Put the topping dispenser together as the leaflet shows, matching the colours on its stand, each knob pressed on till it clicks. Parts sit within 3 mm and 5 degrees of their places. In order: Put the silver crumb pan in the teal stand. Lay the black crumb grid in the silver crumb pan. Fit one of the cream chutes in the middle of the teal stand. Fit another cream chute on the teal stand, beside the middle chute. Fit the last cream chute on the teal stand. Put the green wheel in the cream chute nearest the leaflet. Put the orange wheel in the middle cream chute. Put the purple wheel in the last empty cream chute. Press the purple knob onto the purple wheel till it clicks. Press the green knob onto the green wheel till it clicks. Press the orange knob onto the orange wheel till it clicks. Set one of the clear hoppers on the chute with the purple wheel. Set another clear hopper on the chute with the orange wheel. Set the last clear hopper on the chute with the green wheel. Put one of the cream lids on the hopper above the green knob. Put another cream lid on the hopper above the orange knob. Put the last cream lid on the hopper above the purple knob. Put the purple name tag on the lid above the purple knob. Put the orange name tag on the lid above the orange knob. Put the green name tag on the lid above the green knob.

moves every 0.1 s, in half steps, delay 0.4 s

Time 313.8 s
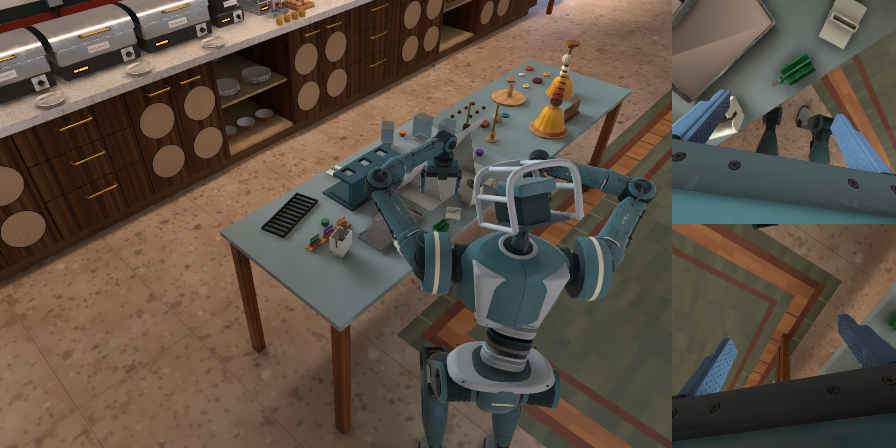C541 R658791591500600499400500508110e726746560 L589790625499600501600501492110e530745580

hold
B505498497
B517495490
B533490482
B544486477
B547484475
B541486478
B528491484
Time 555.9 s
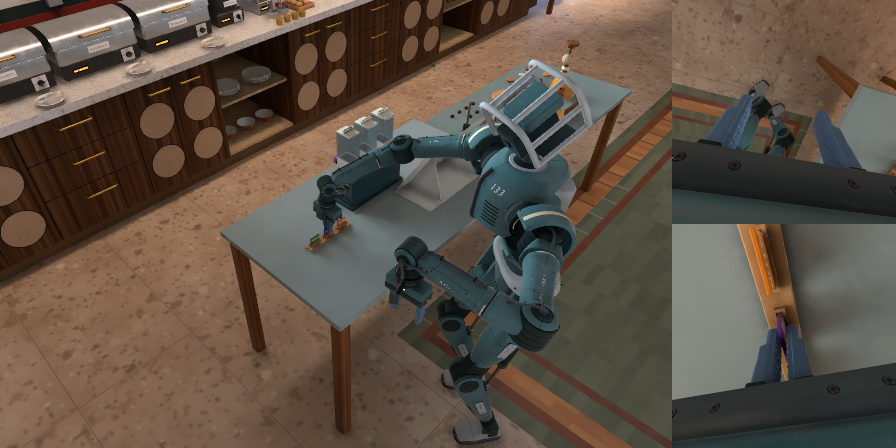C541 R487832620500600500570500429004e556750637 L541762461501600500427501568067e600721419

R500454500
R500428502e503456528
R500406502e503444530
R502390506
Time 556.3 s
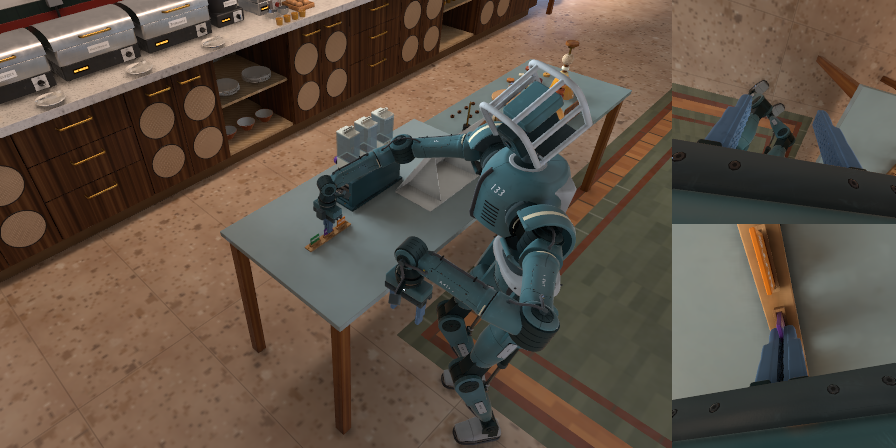C541 R487831620500600500570500429003e556750637 L541762461501600500427501568067e600721419

R504382510
R507382516
R509384522
R509386530e515446522
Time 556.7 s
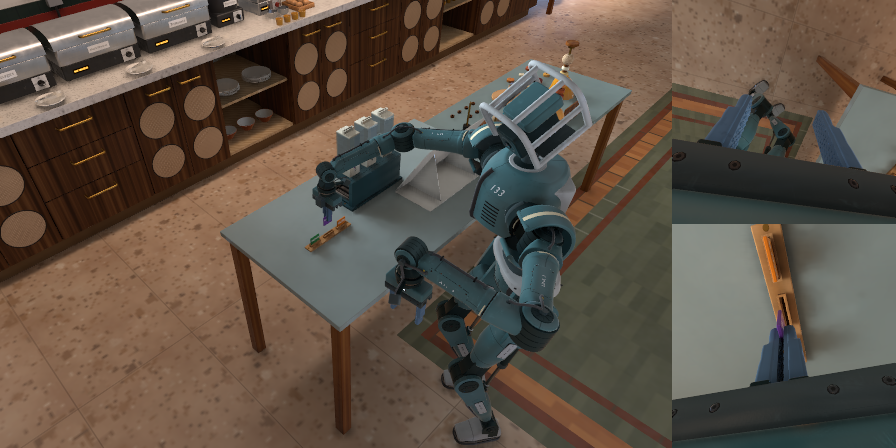C541 R487814620500600500570500429003e557742643 L541762461501600500427501568067e600721419

R513386538500502500500e519444523
R518392547
R520398557
R524408569
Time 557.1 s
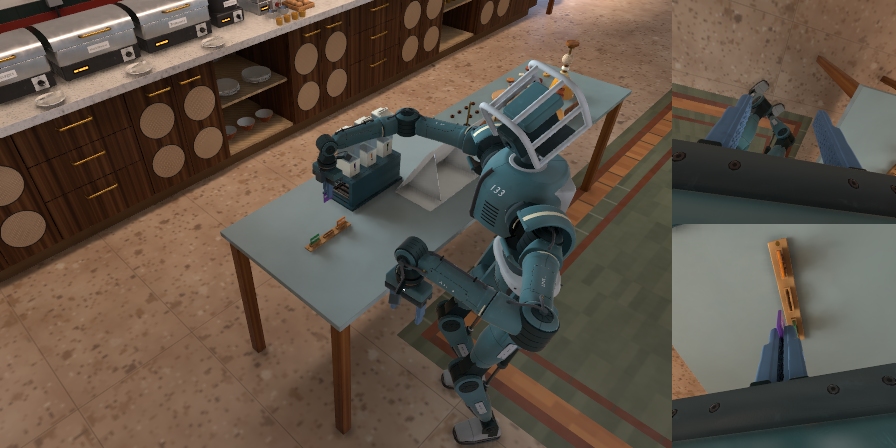C541 R489788624500600500570500429003e560730649 L541762461501600500427501568067e600721419

R526416577
R531426587
R535438597e535476529
R537452605e535480529
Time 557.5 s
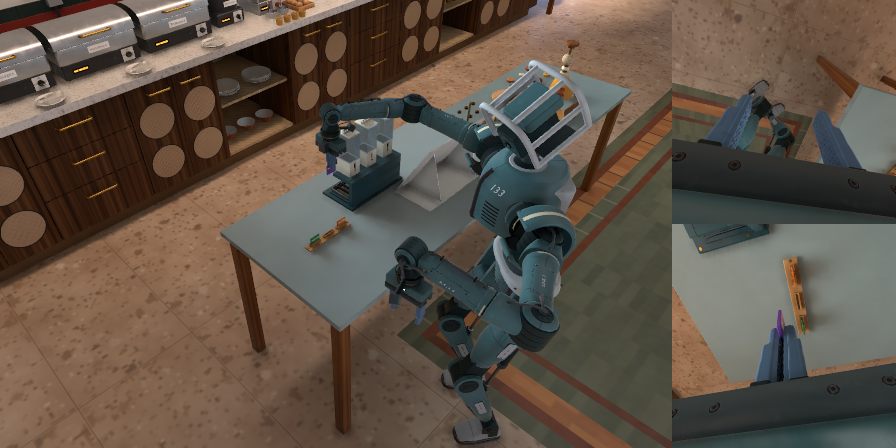C541 R493765635499600500570501428003e565720655 L541762461501600500427501568067e600721419

R537466607e531486525
R537478605
R535488597
R526500571
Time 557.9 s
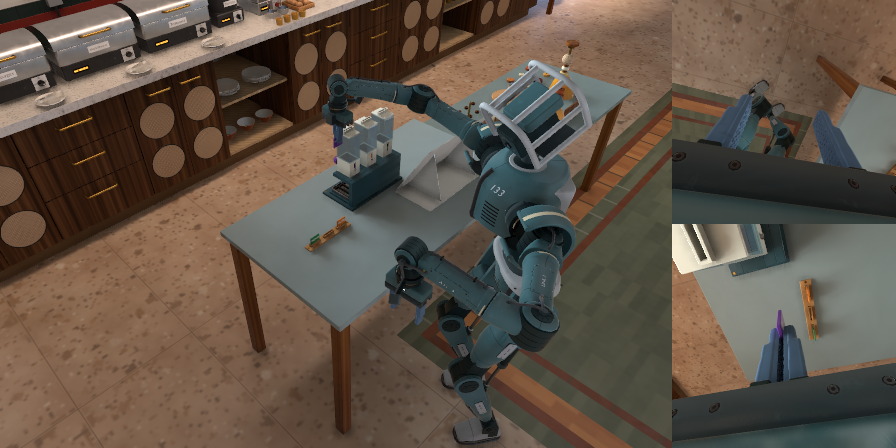C541 R500749655499600500570501428003e572715661 L541762461501600500427501568067e600721419

R515508544
R505508520
hold
hold
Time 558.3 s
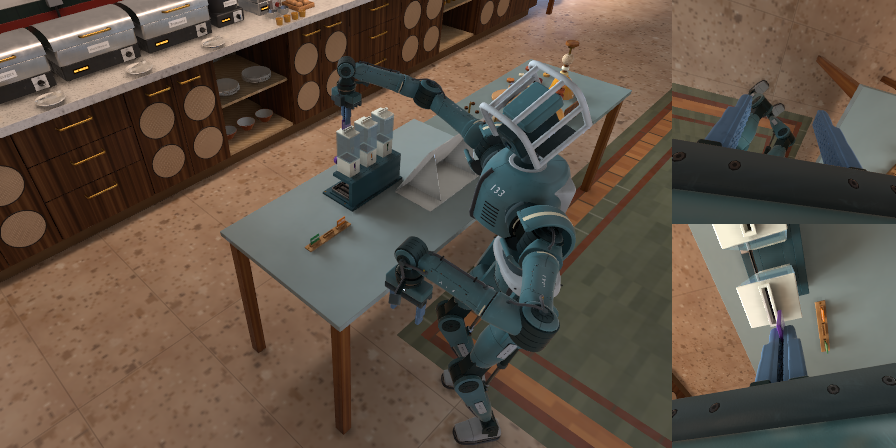C541 R507745677499600500570500428003e579713666 L541762461501600500427501568067e600721419

hold
R500500500
hold
R500502500500500498500
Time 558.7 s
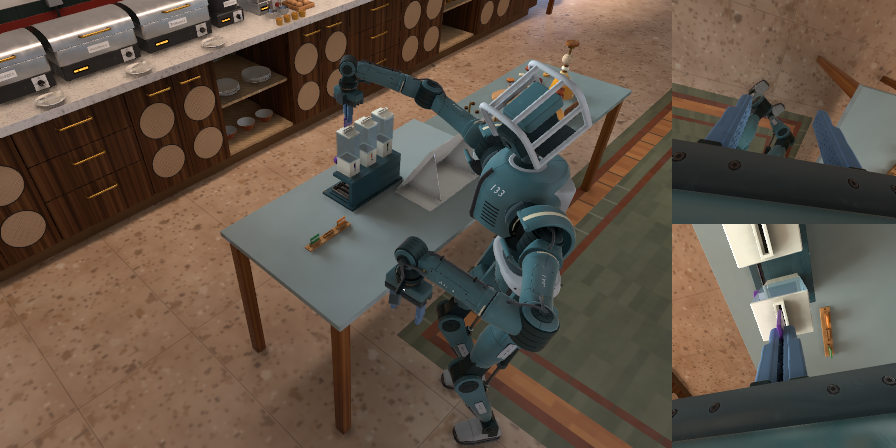C541 R508746681499600500570501428003e580714667 L541762461501600500427501568067e600721419

R500510502498500496500
R498516502
R498516502
R500514500
R502516500
R500516500
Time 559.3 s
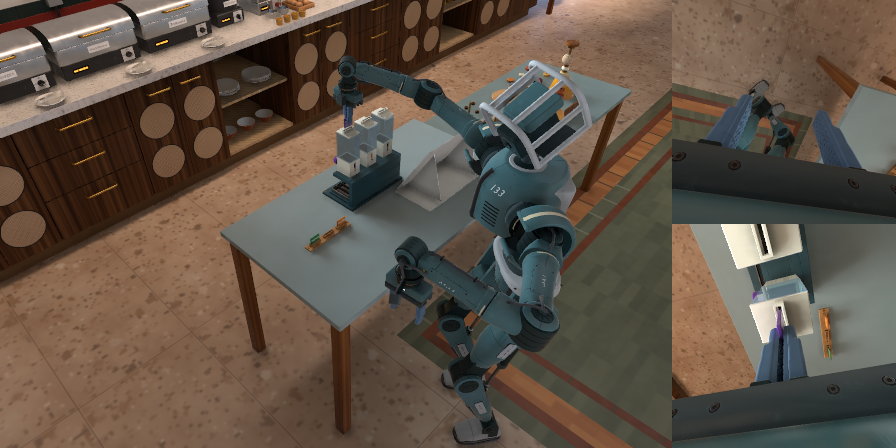C541 R508748681501600499570499429003e579714667 L541762461501600500427501568067e600721419

R500514500
R500510498
hold
hold
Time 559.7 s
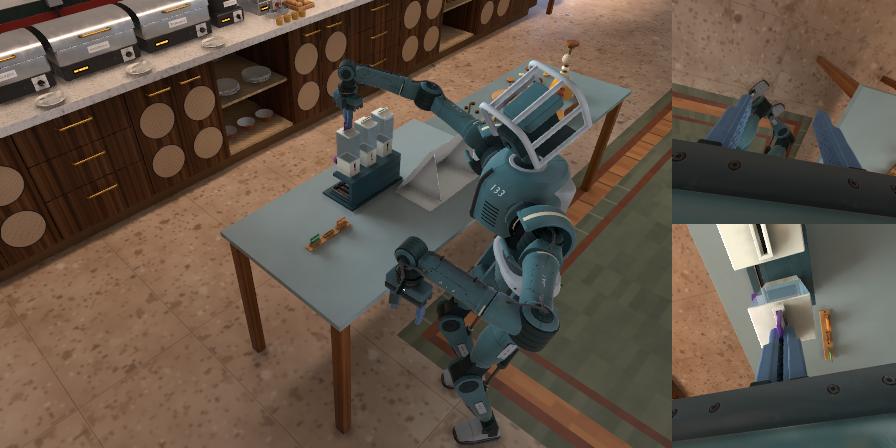C541 R508751681501600499570499428003e579716667 L541762461501600500427501568067e600721419

hold
R500500502500500500523
hold
hold
hold
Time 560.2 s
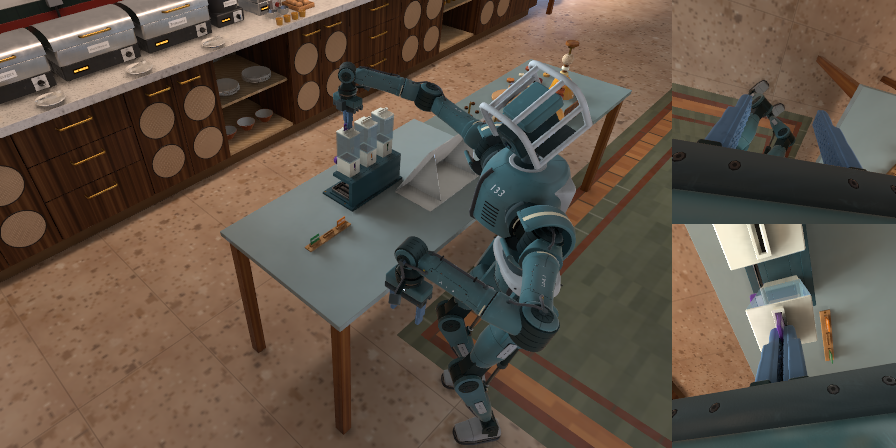C541 R508753681501600499570499429003e580717668 L541762461501600500427501568067e600721419

hold
hold
R500490500
R500470500
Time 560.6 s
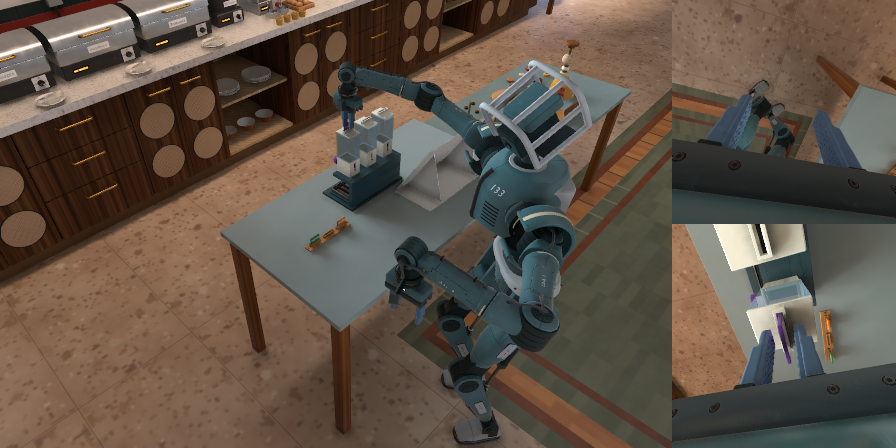C541 R508753681501600499570499429026e580717668 L541762461501600500427501568067e600721419

R498448490
R493436472
R488442442e485468480
R483458408
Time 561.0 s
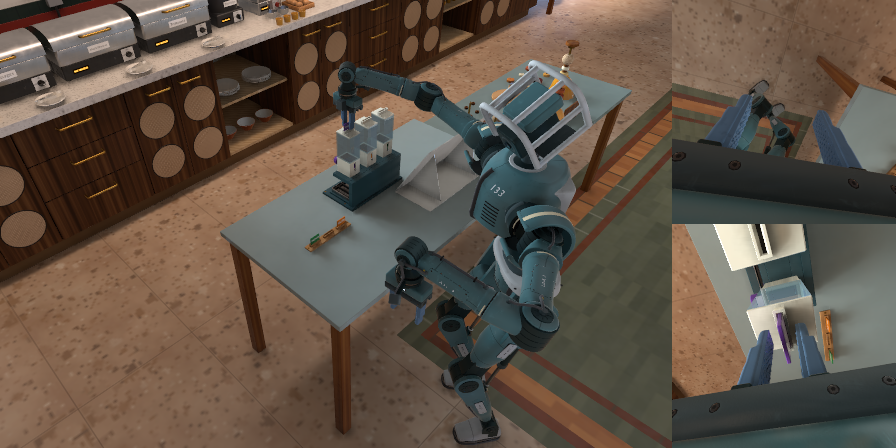C541 R508752681501600499570499429026e580716668 L541762461501600500427501568067e600721419

R478480387
R476500379
R478530389
R483562406e488520494
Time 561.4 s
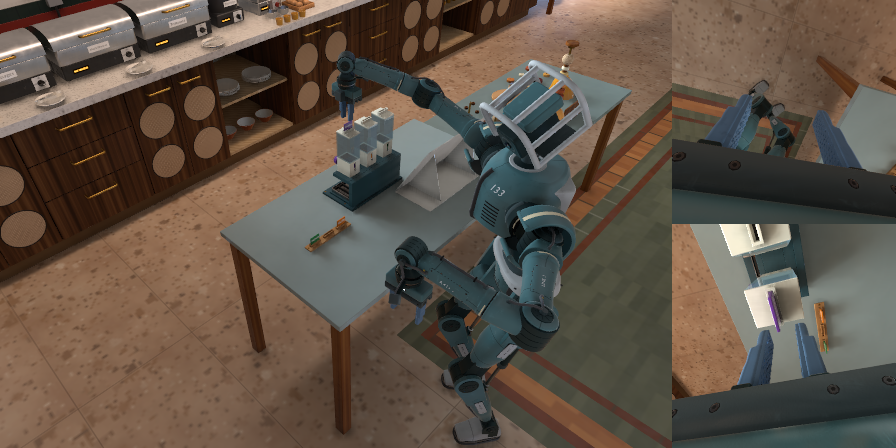C541 R507740675501600499570499429026e577711664 L541762461501600500427501568067e600721419

R488592426e494530502
R492608446e496538506
R493618462498500502500e500544510
R495620472
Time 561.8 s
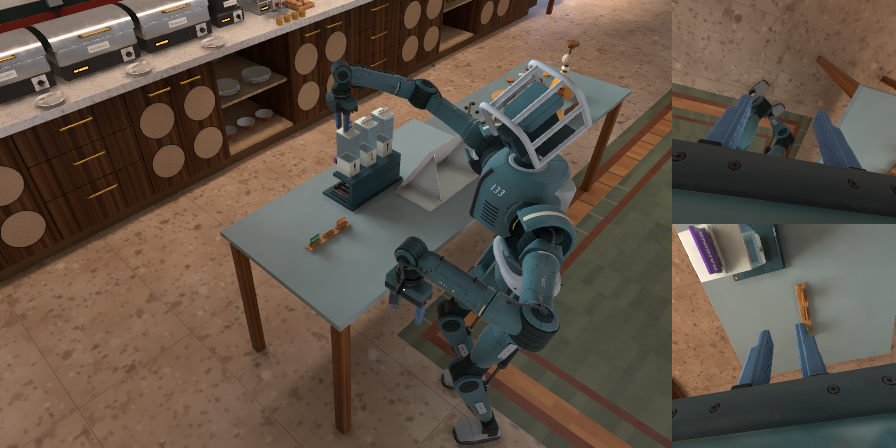C541 R503740650501600500570499429026e572711660 L541762461501600500427501568067e600721419

R497622478
R497622484
R498622488
R500622490e494538494
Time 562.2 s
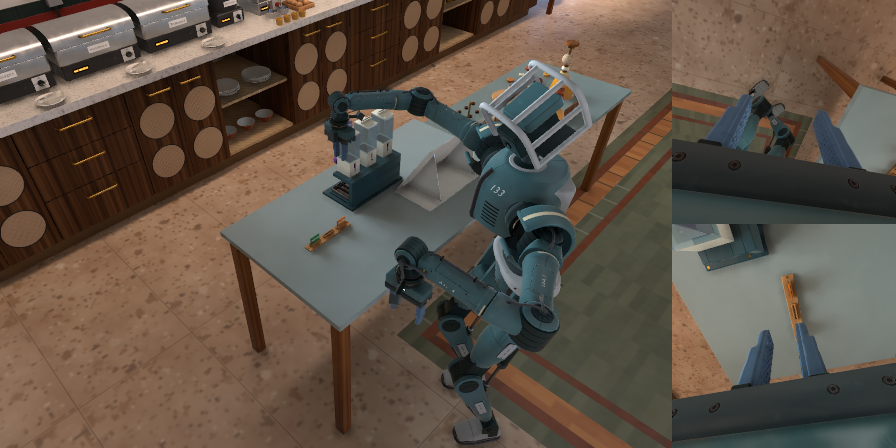C541 R501763637501600500570499428026e571718661 L541762461501600500427501568067e600721419

R502622494
R502618496
R500600498
R500574500502500502500
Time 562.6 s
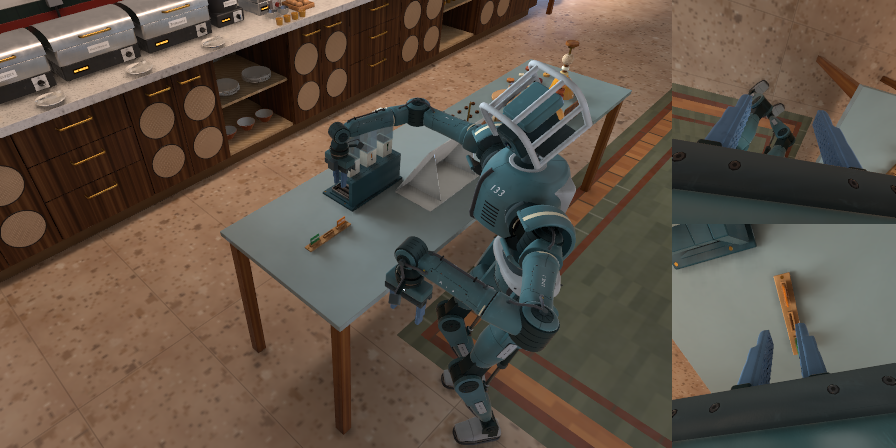C541 R500789633501600499570499428026e570729661 L541762461501600500427501568067e600721419

R500546500
hold
R500502500
hold
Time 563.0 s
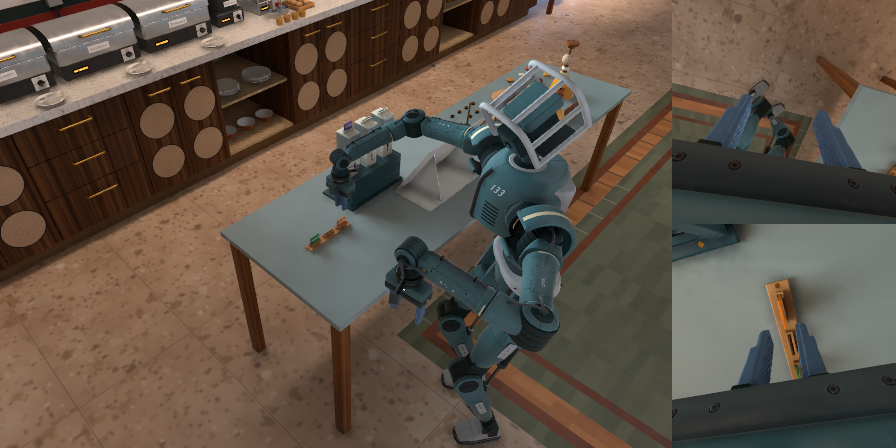C541 R500814632501600499570499428026e568738658 L540762461501600500427501568067e600721419

hold
hold
R498524500
R498548500500498500500
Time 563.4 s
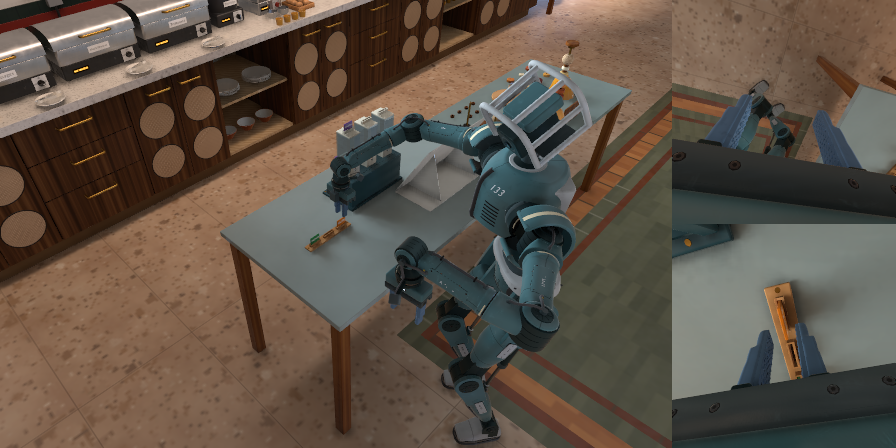C541 R500820632500600500570500428026e567741657 L541762461501600500427501568067e600721419

R498556500
R500548500
R502528500
R500508500e496498496
hold
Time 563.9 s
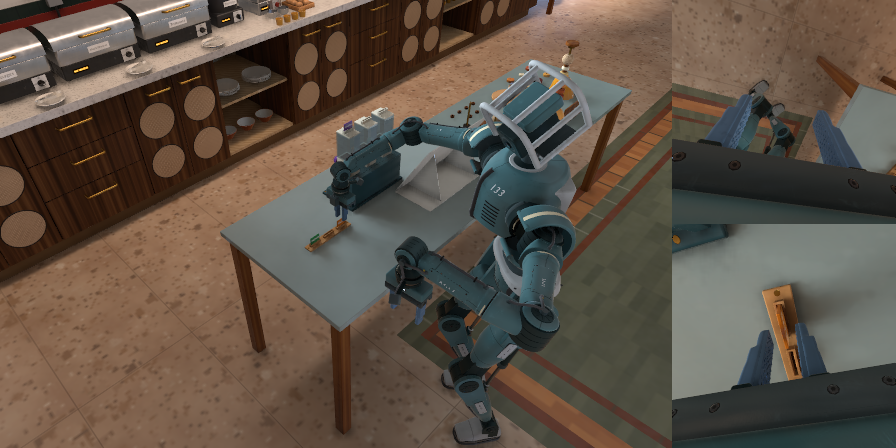C541 R500827632500600500570500429026e567744656 L541762461501600500427501568067e600721419

hold
R500500500500500500474
hold
hold
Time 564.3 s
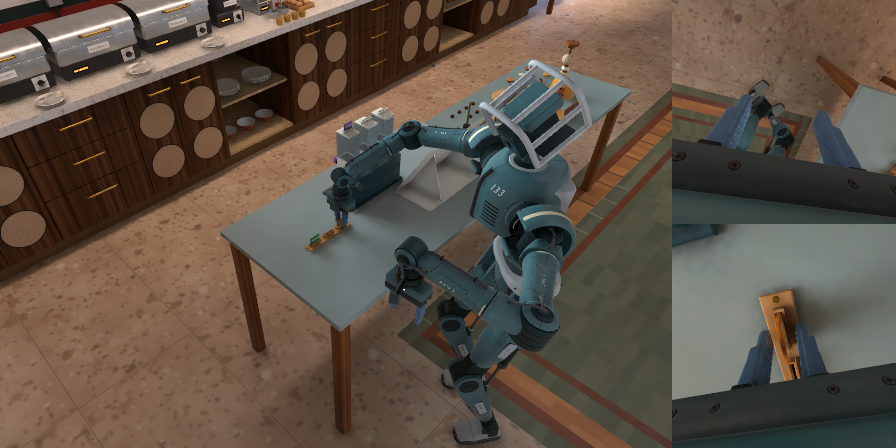C541 R500832632500600500570500429026e566747654 L541762461501600500427501568067e600721419

hold
hold
hold
R500496500
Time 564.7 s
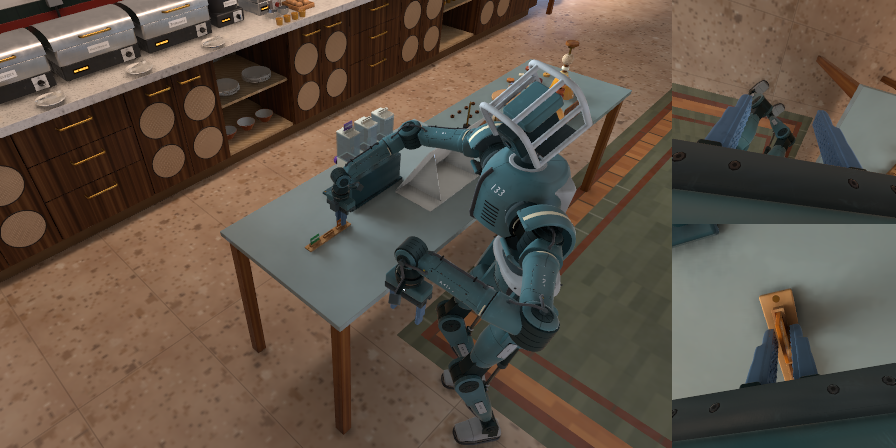C541 R500832632500600500570500429011e566746654 L541762461501600500427501568067e600721419

R500478500
R500454500
R500424502
R500400504
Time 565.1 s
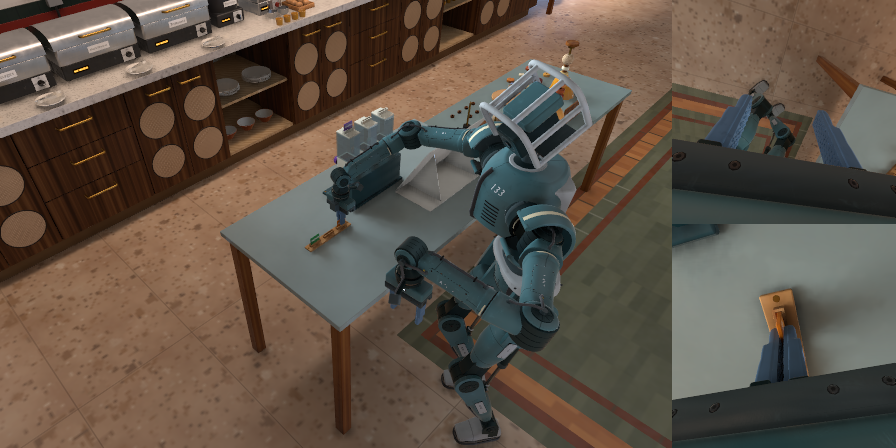C541 R500832632500600500570500429003e566746654 L541762461501600500427501568067e600721419

R502384508e513446524
R504380512e517444523
R509378520e519450523
R511380528500502498500e525454521
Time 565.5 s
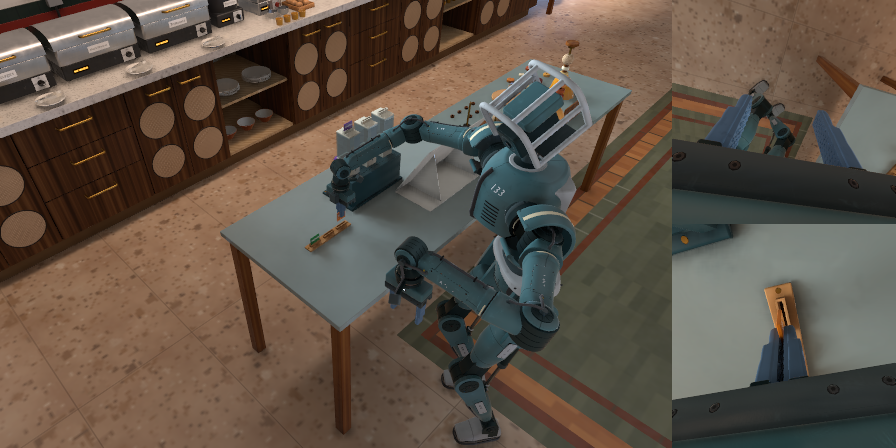C541 R500819632500600500570500429003e567742657 L541762461501600500427501568067e600721419

R513382536
R517388545
R522392555
R526400565
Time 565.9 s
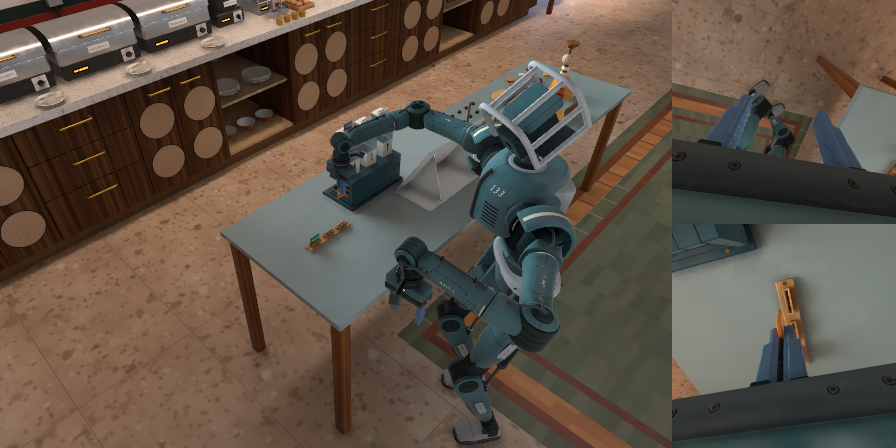C541 R501793636500600500570500429003e571731662 L541762461501600500427501568067e600722419

R530410577
R535420587
R539434595e537480521
R541444603e535480519
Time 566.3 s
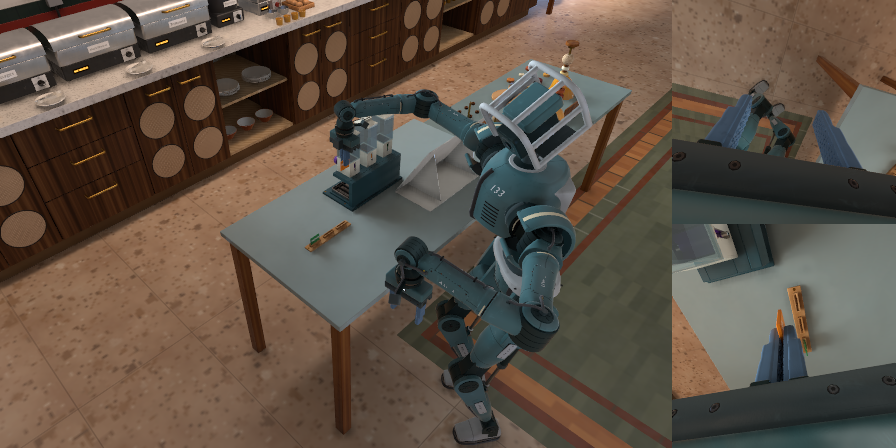C541 R505769647500600500570500428003e577723667 L541762461501600500427501568067e600722419

R543458609
R546470611
R545480609
R541488603
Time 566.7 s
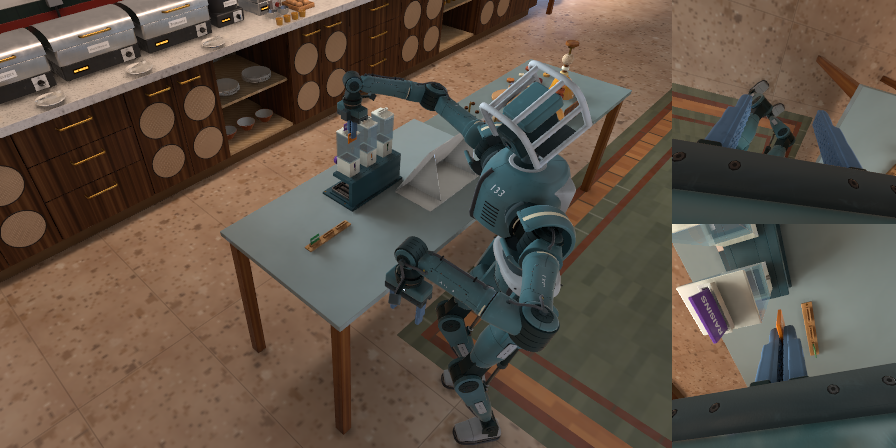C541 R513752666500600500570500429003e585718671 L541762461501600500427501568067e600721419

R530500575
R520508547
R509508522
hold
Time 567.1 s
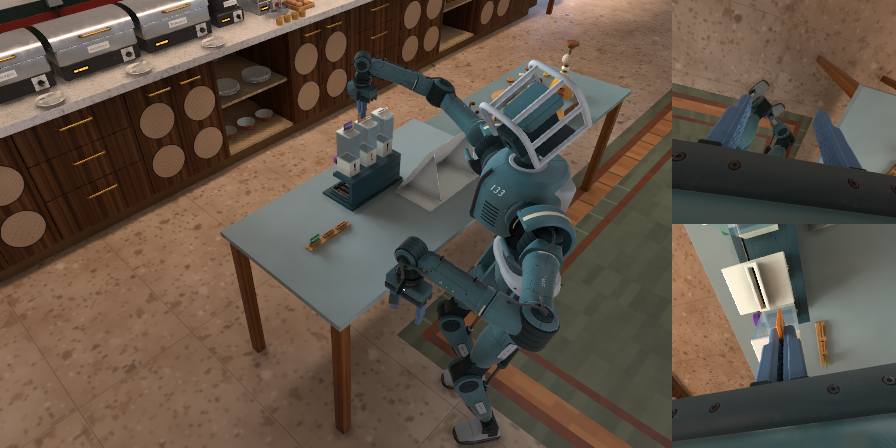C541 R523746690500600499570500429003e591717675 L541762461501600500427501568067e600721419

R498500500
hold
hold
R500506496498498498500
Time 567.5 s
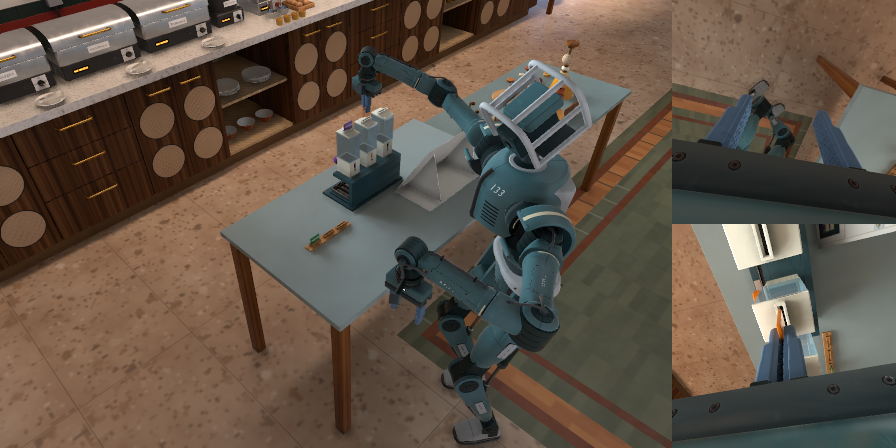C541 R526747699500600500570500429003e594718676 L541762461501600500427501568067e600721419

R498514494
R498516498500498498500
R500516500
R502516500
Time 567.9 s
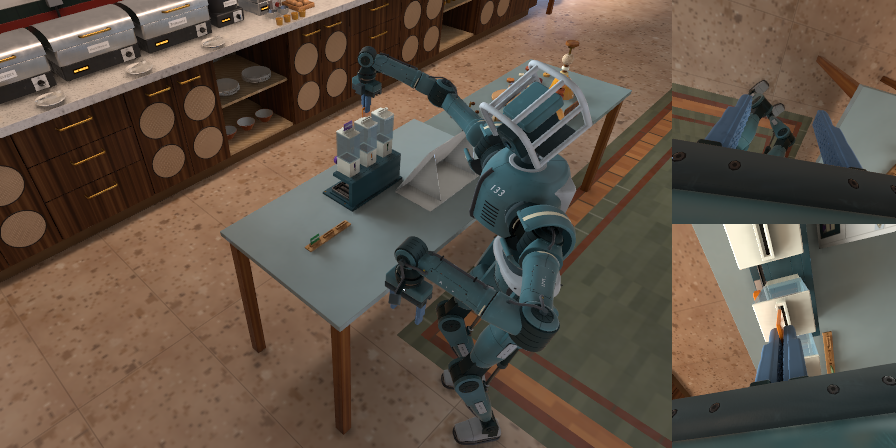C541 R526747699500600500570500429003e593718676 L541762461501600500427501568067e600721419

R500516500
R500514500
R500512500
R500508500
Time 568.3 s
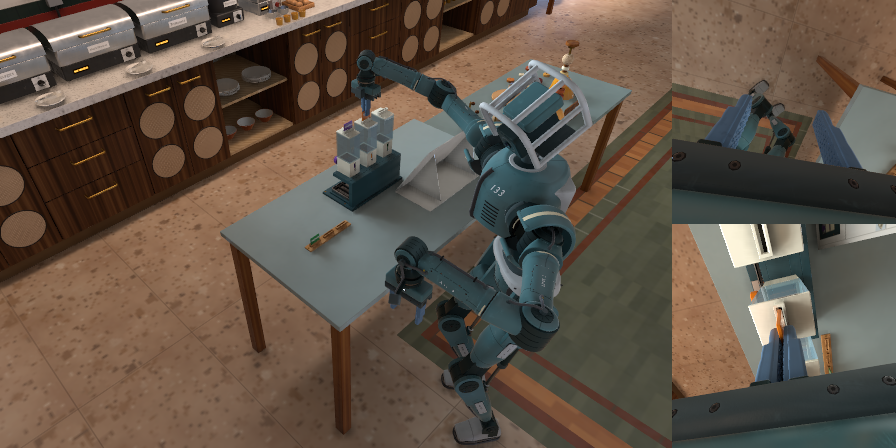C541 R526750698501600499571499430003e593719676 L541762461501600500427501568067e600721419

hold
hold
R500502500500500500523
hold
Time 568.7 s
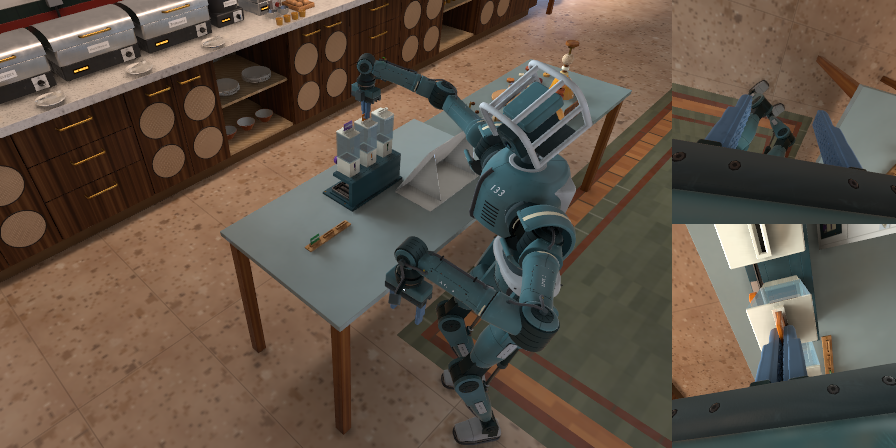C541 R526753698501600499571499430003e594720677 L541762461501600500427501568067e600721419

hold
hold
hold
hold
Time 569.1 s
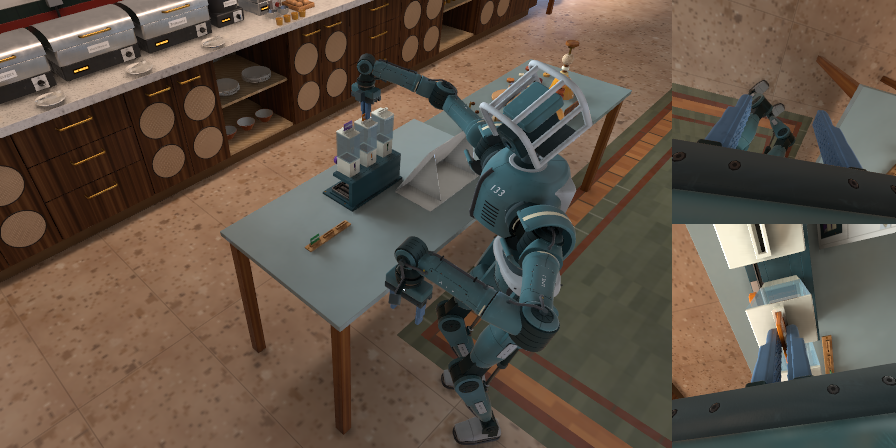C541 R526753698501600499571499429013e594720677 L541762461501600500427501568067e600721419

R500488500
R500466500
R494446490498504500500
R483436475498512500500e473466481
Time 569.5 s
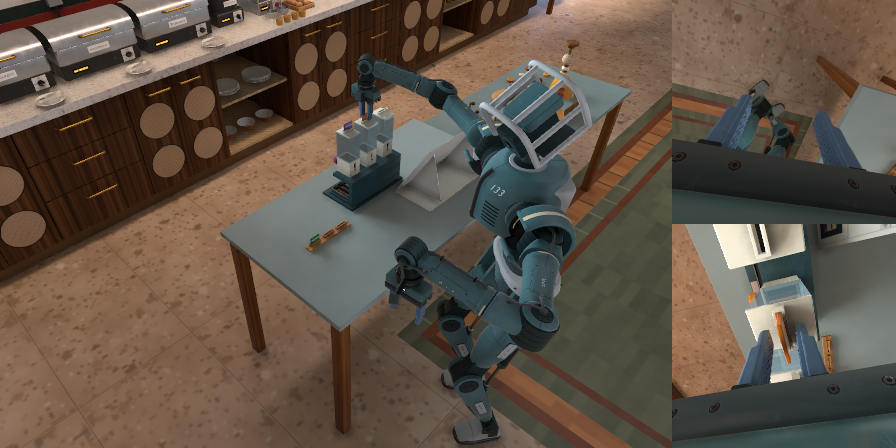C541 R526753698501600499571499429026e594720677 L541762461501600500427501568067e600721419

R470442447498524502500e473468481
R455458419498536504500e473478481
R447478404496544504500
R447492400494548504500
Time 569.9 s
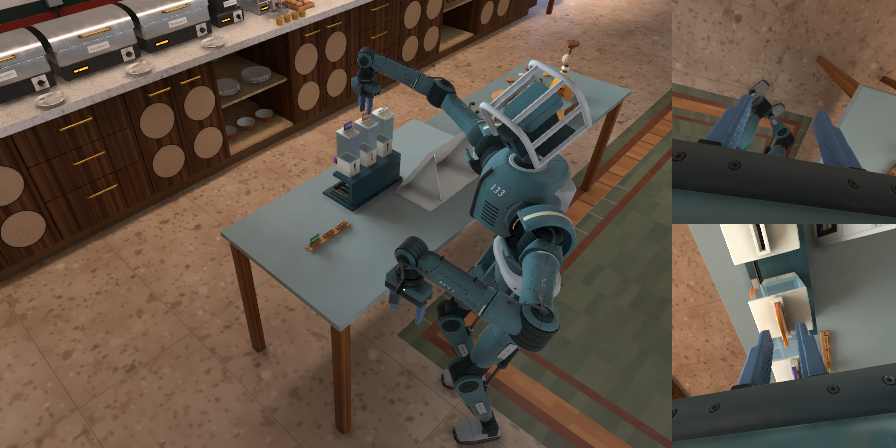C541 R525745697501600498569498428026e592718675 L541762461501600500427501568067e600721419

R449498402492554502500
R449500406490558502500
R451498410490560504500
R451500411490560502500e473494475
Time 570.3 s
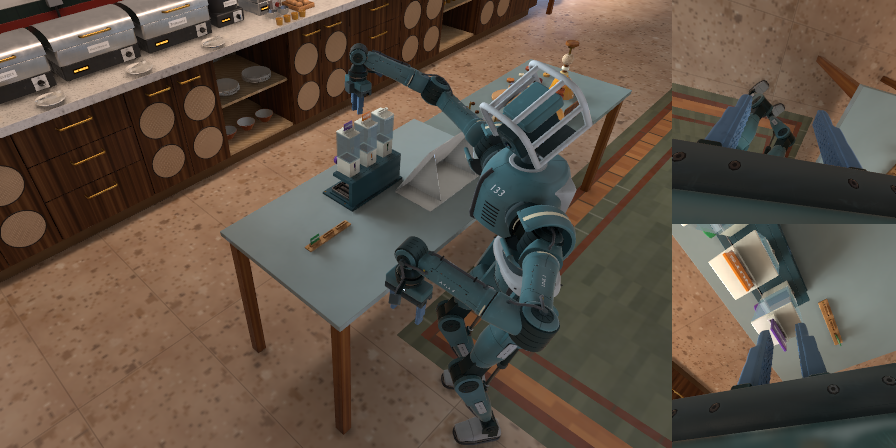C541 R516737679498600497547498412026e586713671 L541762461501600500427501568067e600721419

R453500413488562502500e469490473
R453500413488564500500e469492469
R455500415486564500500e469494469
R455500417486564500500
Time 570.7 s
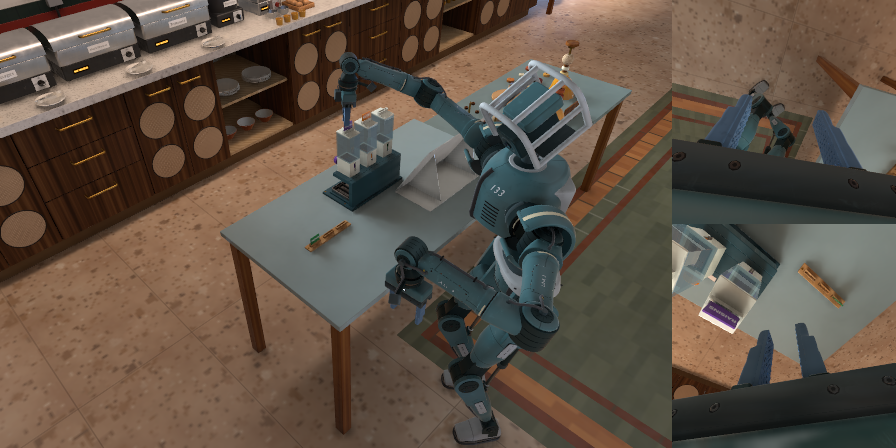C541 R505737659494600492506493400026e579712666 L540762461501600500427501568067e600721419

R457506421486564498500
R458518423484564499500
R462536429482566499500
R468552439482566497500
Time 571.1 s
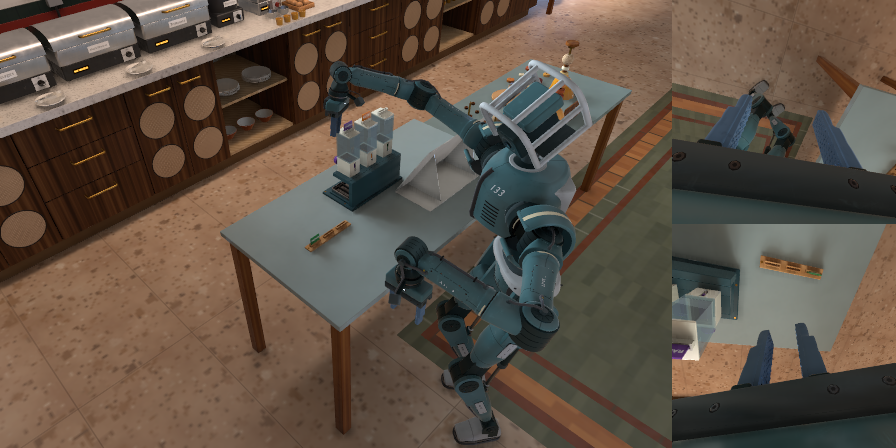C541 R495737640489599488460484410026e572710659 L541762461501600500427501568067e600721419

R474568451482564495500e490524496
R479578463482562495500
R485586474482562495500
R491590484480562495500
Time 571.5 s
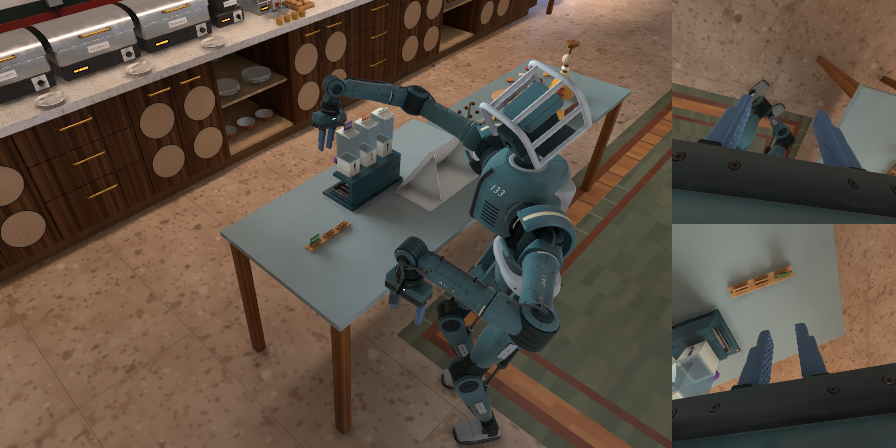C541 R487743624484597483422477441026e565712653 L541762461501600500427501568067e600721419

R496592490480560495500
R498594494480558493500e509538516
R498598496480556493500e512536516
R498602498480554493500e506538512
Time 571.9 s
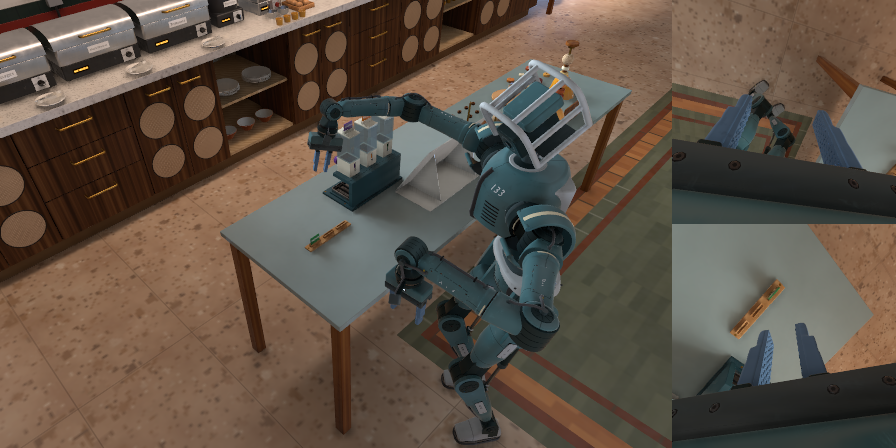C541 R483760616479596479404476487026e564718653 L541762461501600500427501568067e600721419

R496604496480552493500
R496610494480548493500
R492608490482542493500
R490608488484536493500
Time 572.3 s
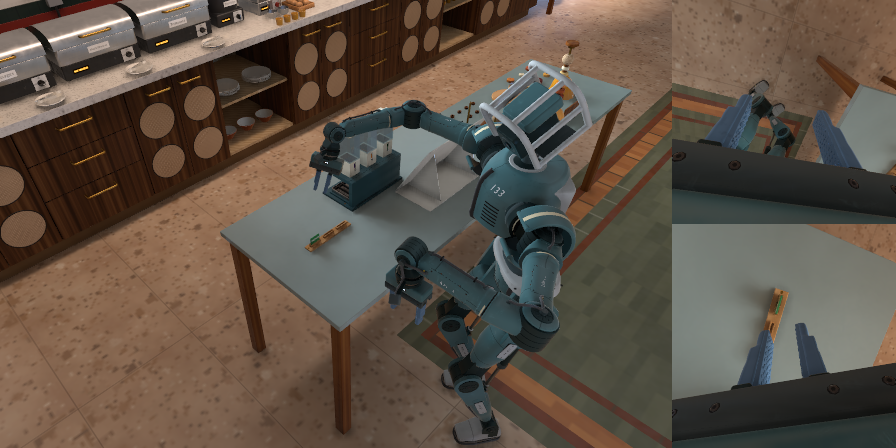C541 R482781615475593475407483532026e566727657 L540762461501600500427501568067e600722419

R488596486488528494500
R486572486494516498500
R488544488498508500500
hold
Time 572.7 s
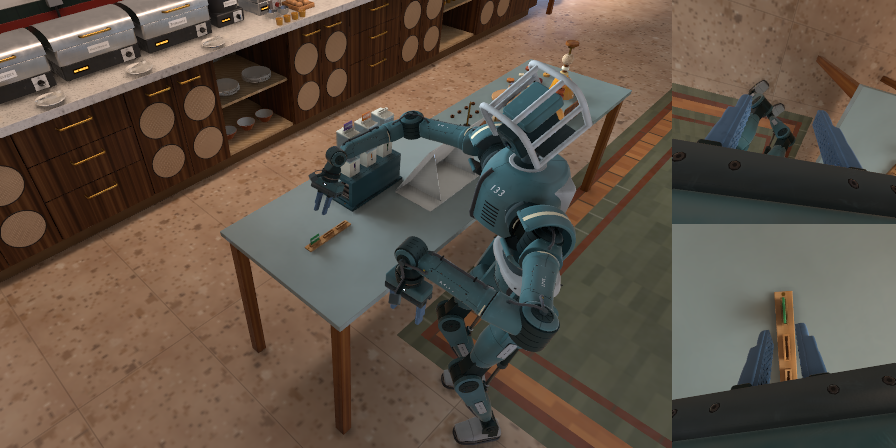C541 R480805613471591471423496563026e566738656 L541762461501600500427501568067e600721419

R500502500
hold
hold
hold
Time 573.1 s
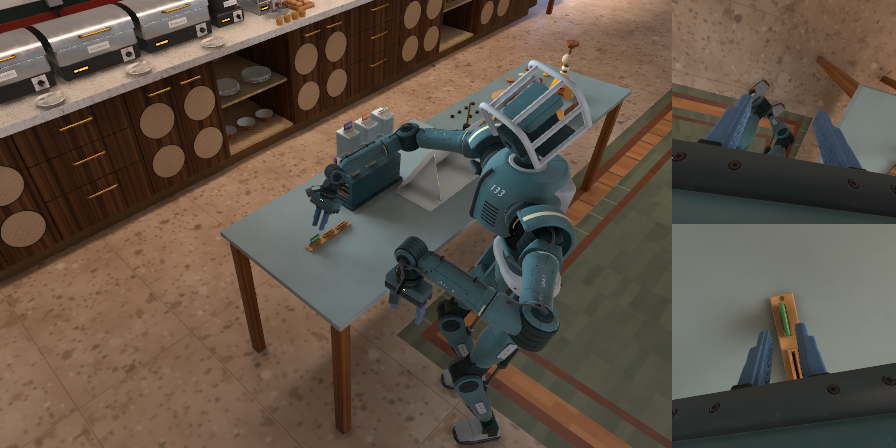C541 R478819610470591470430500572026e563746650 L541762461501600500427501568067e600721419

R492526492e487508480
R484550487
R481558483
R486548486
R492528490500500500500
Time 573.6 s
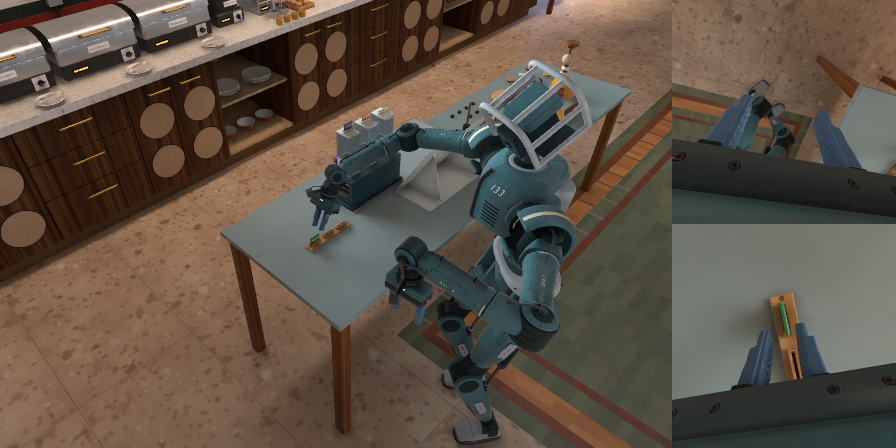C541 R478819610470591470430500572026e563747650 L541762461501600500427501568067e600721419

hold
hold
hold
hold
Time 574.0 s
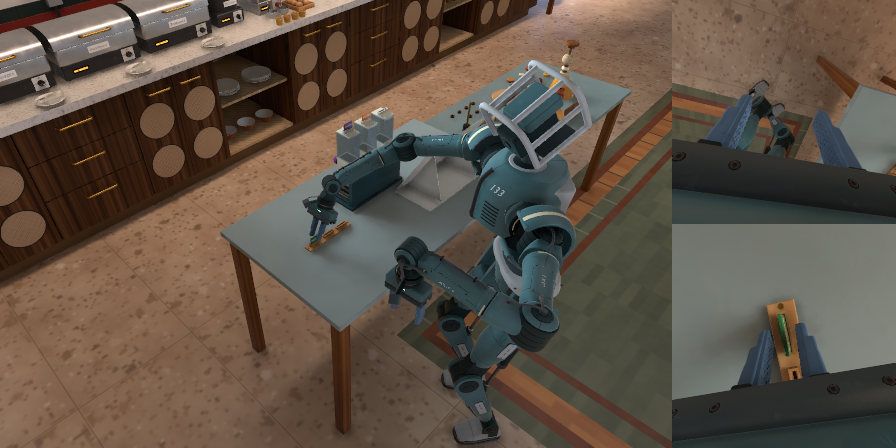C541 R475830607470591470430500572026e559752642 L540762461501600500427501568067e600721419

hold
R500500500500500500474
hold
hold
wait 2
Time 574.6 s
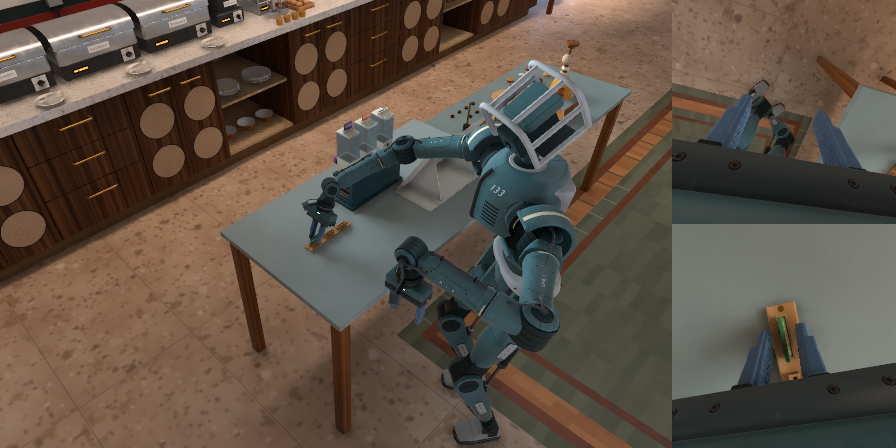C541 R474831607470591470430500572026e559753641 L541762461501600500427501568067e600721419

hold
R500490500
R500472500
R500450500
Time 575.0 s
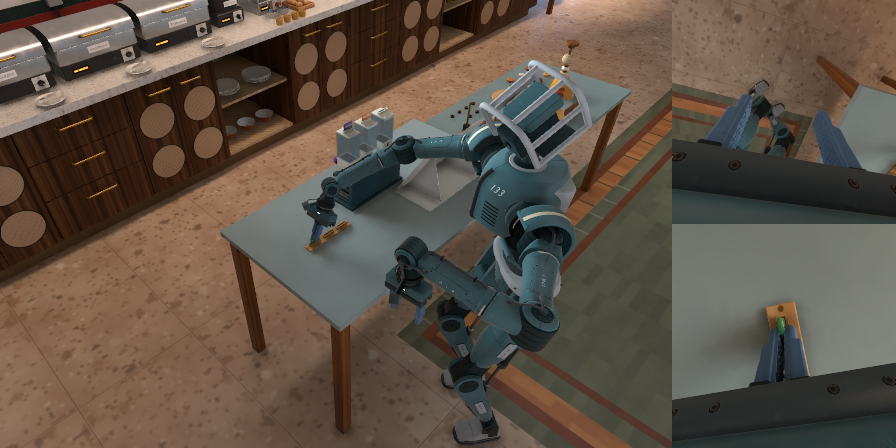C541 R474831607470591470430500572003e559753641 L541762461501600500427501568067e600721419

R500434500
R500434500
R500444500e501466516
R500464500
